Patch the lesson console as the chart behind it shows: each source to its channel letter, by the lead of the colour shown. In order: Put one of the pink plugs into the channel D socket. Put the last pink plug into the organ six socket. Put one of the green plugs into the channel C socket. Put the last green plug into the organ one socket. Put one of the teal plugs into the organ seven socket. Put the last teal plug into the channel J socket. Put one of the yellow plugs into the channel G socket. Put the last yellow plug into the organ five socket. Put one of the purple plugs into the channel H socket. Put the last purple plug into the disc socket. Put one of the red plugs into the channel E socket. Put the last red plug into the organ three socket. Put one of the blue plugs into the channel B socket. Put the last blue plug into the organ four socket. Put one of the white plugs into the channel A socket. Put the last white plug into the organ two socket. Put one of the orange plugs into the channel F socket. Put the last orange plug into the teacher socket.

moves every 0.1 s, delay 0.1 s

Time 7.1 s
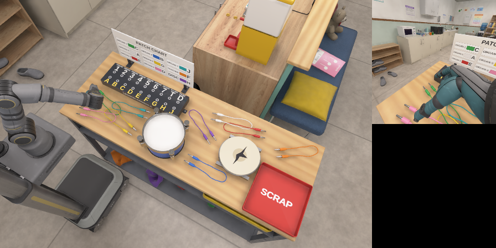C563 R374769429435575514523502597061t513489603i513589604m505537563e336693378

R497503505503501504500
hold
hold
hold
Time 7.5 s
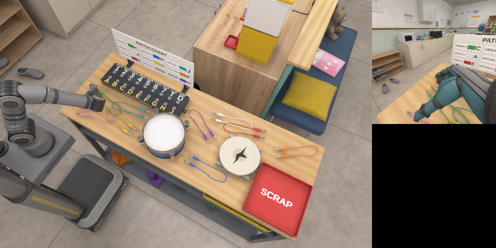C563 R373770431431571517524500597061t513489603i513589604m505537563e339694379

R499513495t500503501i500497501
R497528489t500509501i500492501
R495546483500499500500t500511501i500489501
R495557479t500512500i500488500
R494562479t500511500i500488500
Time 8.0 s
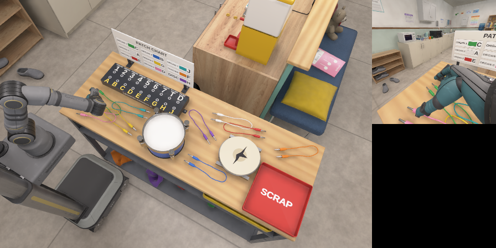C563 R372777428431571517524500597049t513497605i513581605m505537563e343695379

R495560481t500512500i500487500
R496551486t500514500i500487500
R498540491t500512500i500488500
R499525496499499499500t500510500i500495500
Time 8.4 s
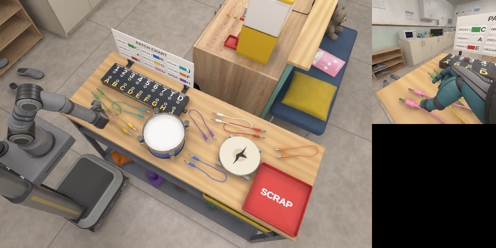C563 R370796422431570517524500597028t513511605i513566605m505537563e354702380

Ri500496500
R500504500t500503500i499497500
R500501500500500500500i500497500
R500500500t501510497i501489497m501500498
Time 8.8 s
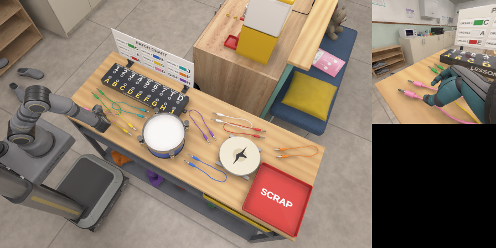C563 R370803421431571516523500597015t513520605i513559605m505537563e358705381

Rt500504499i500496499m501500500
R495501501t499499500i499501500
R486504503t499496501m500500501
R477508504
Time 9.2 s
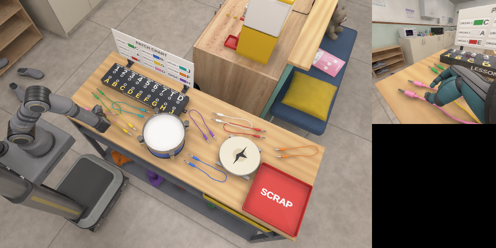C563 R370803421431571516523500597008t513525604i513554604m506537562e358705381

R469512505
R469514505
R475516504
R484517503
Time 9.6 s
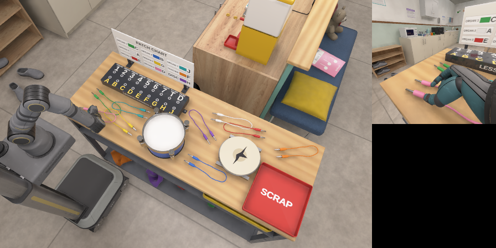C563 R361806422431571516523500597012t513522604i513556605m506537562e357705381

R492517501
R497514501
hold
hold
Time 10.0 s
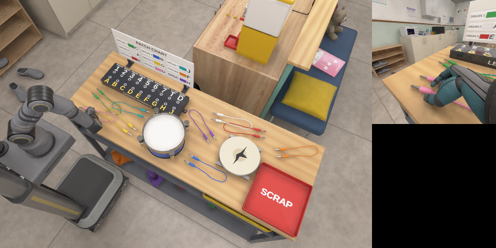C563 R357812423431571516523500597012t513522604i513556605m506537562e360707382

hold
hold
Rt500505500i500497500
hold
Ri500497500
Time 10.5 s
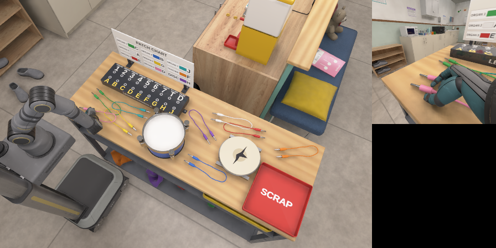C563 R357812423431571516523500597010t513524604i513555605m506537562e360708382

Rt500504500i500496500
Rt500503500
Rt500503500i500496500
Rt500503499
Rt501512496i502488496m500500498
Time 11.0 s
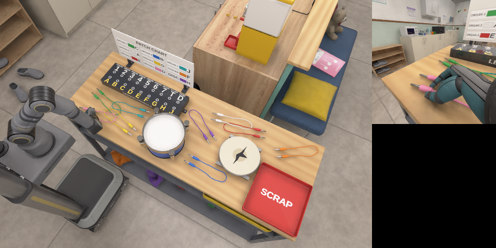C563 R357812423431571516523500597004t513528604i513552605m506537562e360708382

Rt502520491i504480491m500500497
Rt502522491i504479490
Rt502522491i504479490m500500497
hold
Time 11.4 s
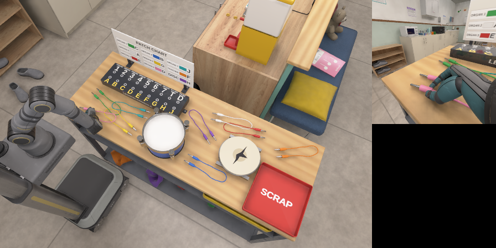C563 R357812423431571516523500597001t513530604i513550605m506537560e360708382

Rt502519492i503482492m500500497
Rt501511496i501489496
Rt501510497i501490497m500500497
hold
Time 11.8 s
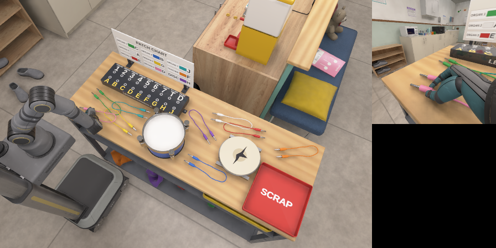C563 R357812423431571516523500597001t513530604i513550605m506537557e360708382

R500499500m500500498
R501494500m500500498
R501486500
R503476501500501501500
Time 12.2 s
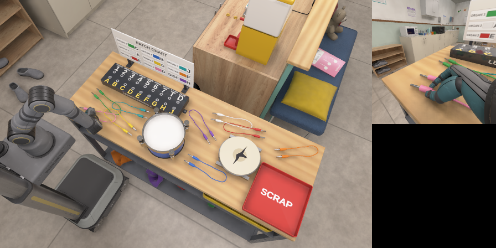C563 R357812423431571516523500597001t513529604i513550605m506537554e360707382

R504468501
R508460502501502502500
R511453503501503503500
R515447503501504504500
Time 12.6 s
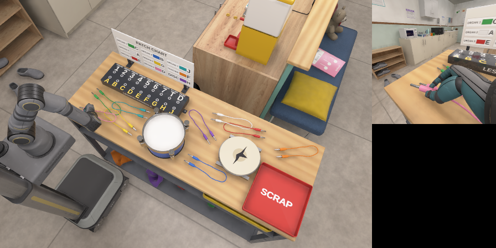C563 R359801423431570518524500597001t513529604i513550605m506537554e353702381

R518443504501504505500t501514495i502487495m500501499
R520441505501504505500t502516494i503484494
R522439505502505506500t502519492i503482492
R523438506502505506500t503521491i504480491
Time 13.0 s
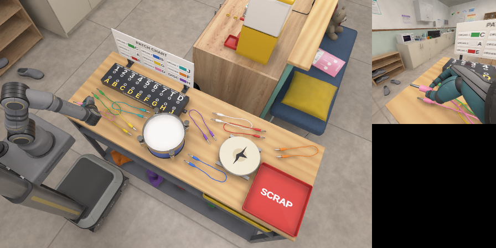C563 R364783424428567521529500596001t513530604i513550605m506538553e343696378

R524438506502505506500t503523489i504478489
R524438506502505505500t503524488i505477488
R524439506502505505500t503524489
R523438506502505505500t503523489
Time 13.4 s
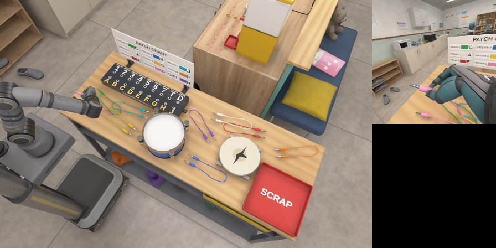C563 R372762426426562527534500594000t513531604i513549605m506538553e336693376

R522439507502504505500
R520439507502505505500
R517439506503505505500
R514439505503506505500
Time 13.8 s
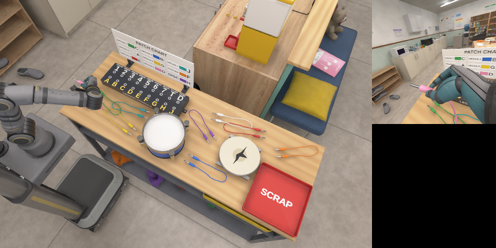C563 R379742429425557532539500592000t513531604i513549605m506538553e334692375

R510439504503506505500
R507441503502507504500
R503444502502506503500
R500451501501506502500
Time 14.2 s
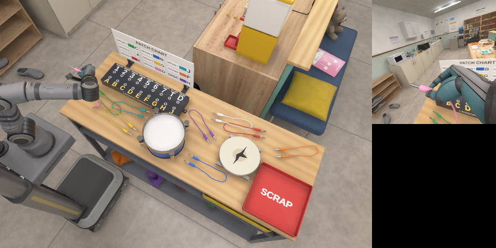C563 R382723430424553539546500589000t513531604i513549605m506538553e331691375

R498458499501504502500
R497467498500503501500
R496475497500502500500
R497484497
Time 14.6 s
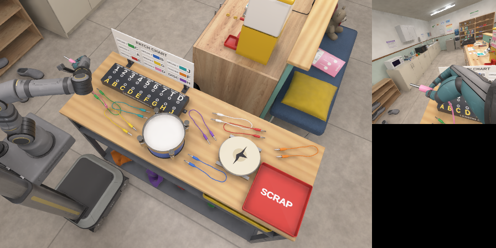C563 R381709430426551543550500587000t513531604i513549605m506538553e328690374

hold
hold
hold
hold
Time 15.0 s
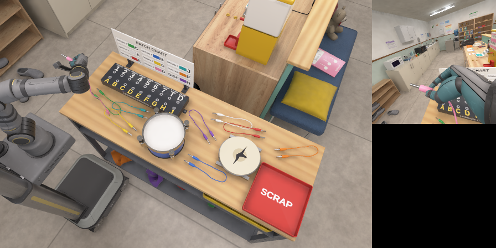C563 R381707429426552543550500586000t513531604i513549605m506538553e327690373

hold
hold
R501500501
hold
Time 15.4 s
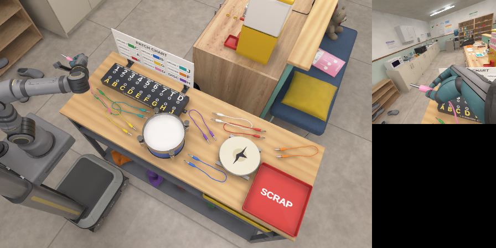C563 R381707429426552543550500586000t513531604i513549605m506538553e327690373

hold
hold
hold
hold
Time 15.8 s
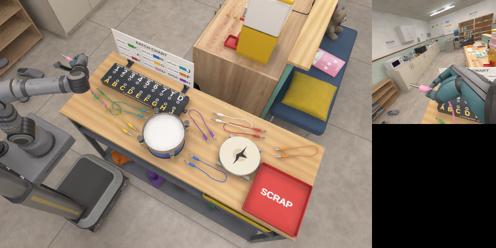C563 R381707429426552543550500586000t513531604i513549605m506538553e327690373

hold
hold
hold
hold
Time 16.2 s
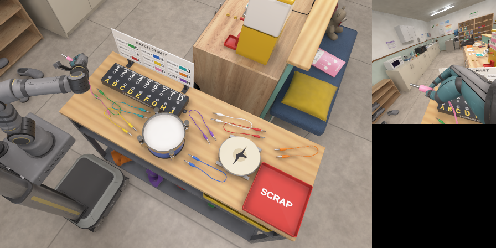C563 R381707429426552543550500586000t513531604i513549605m506538553e327690373

hold
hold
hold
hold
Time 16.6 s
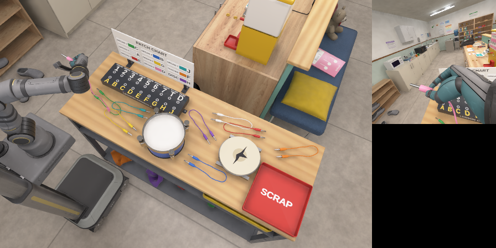C563 R381707429426552543550500586000t513531604i513549605m506538553e327690373

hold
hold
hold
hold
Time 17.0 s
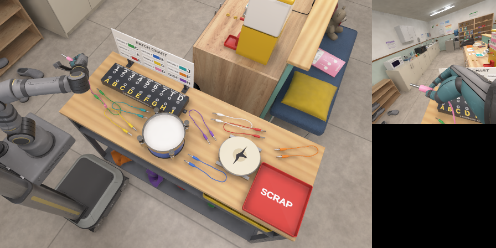C563 R381707429426552543550500586000t513531604i513549605m506538553e327690373

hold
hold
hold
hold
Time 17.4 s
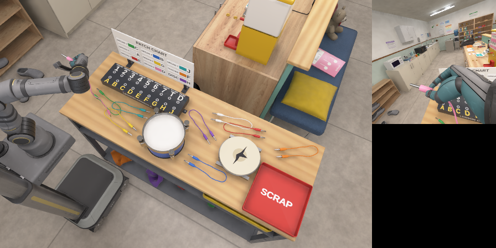C563 R381707429426552543550500586000t513531604i513549605m506538553e327690373

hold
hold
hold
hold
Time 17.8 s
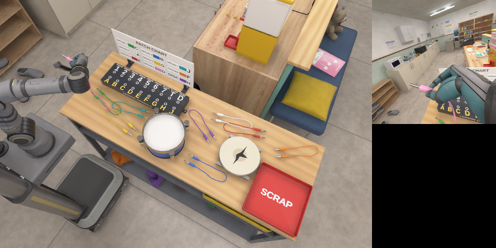C563 R381707429426552543550500586000t513531604i513549605m506538553e327690373

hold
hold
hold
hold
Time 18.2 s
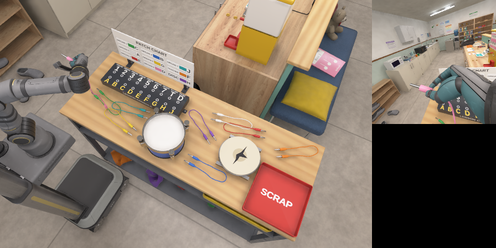C563 R381707429426552543550500586000t513531604i513549605m506538553e327690373

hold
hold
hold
R500505499498498496500
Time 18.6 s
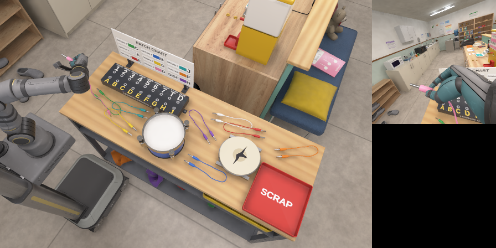C563 R381707429426552543550500586000t513531604i513549605m506538553e327690373

R499511498496497493500
R501517499494495489500
R504521501493495487500
R510525506492495484500
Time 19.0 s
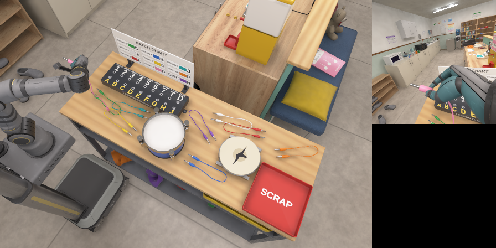C563 R381710428429559538547500588000t513531604i513549605m506538553e326690373

R517528511491496482500
R524528516490498480500
R531527521489500479500t504523489
R536524526489502478500
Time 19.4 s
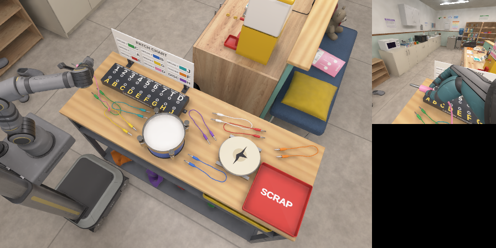C563 R387720431441575529544500590000t513531604i513549605m506538553e329691375

R540522529489503478500
R541520531489504478500
R541521532489505478500
R538523531488505478500
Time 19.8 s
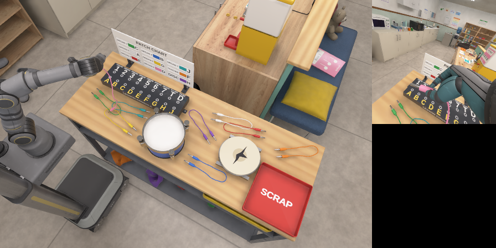C563 R400728440462590520546500589000t513531604i513549605m506538553e335692378

R534525530488505478500
R529529527488505478500
R525532526488506478500
R521536524487506479500
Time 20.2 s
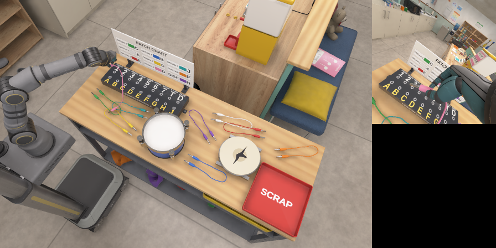C563 R411737449485599508551501586000t513531604i513549605m506538553e339695383

R517539522487506479500
R515541521487506479500
R513541520487506479500
R511539519486505479500
